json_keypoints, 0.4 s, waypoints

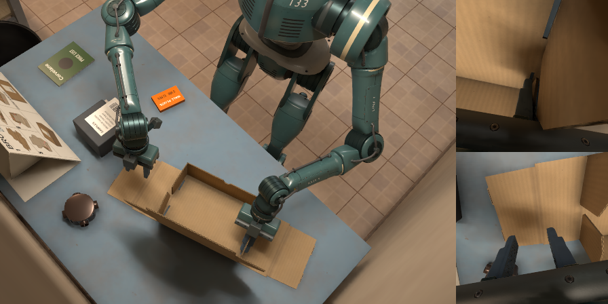R 570 -104 94, 9 4 -99, -22 98 2, 44. L 557 256 22, 53 6 -85, -13 99 -1, 2. Base. Camera 965 318 1359, -42 -18 -89, -55 83 9
{"right": {"points": [558.2, -109.6, 213.5, 576.5, -135.7, 93.5, 562.5, -73.3, 94.8]}, "left": {"points": [493.6, 248.9, 124.1, 555.3, 267.0, 22.1, 558.2, 244.9, 22.4]}, "base": [0.0, 0.0, 0.000]}

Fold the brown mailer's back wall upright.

{"right": {"points": [558.4, -21.4, 229.8, 594.0, -43.9, 114.5, 586.6, 7.1, 113.8]}, "left": {"points": [491.4, 249.9, 110.9, 553.9, 267.0, 9.5, 556.6, 247.2, 9.7]}}
